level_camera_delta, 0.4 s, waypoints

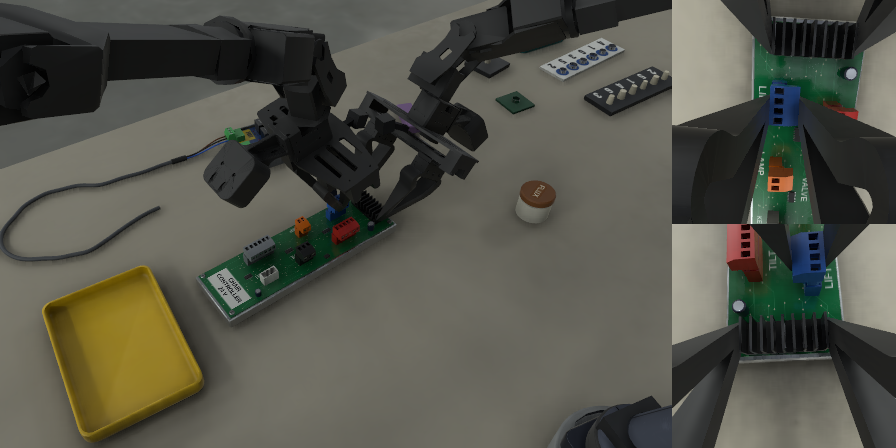R 46 481 496, -48 78 -40, -61 3 79, 44. L 0 463 478, 17 98 13, 61 0 -79, 14. Camera 506, 0 72 69, 100 -1 0

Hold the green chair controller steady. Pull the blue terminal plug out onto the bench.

R500500500500500500490 L502471509513500489490
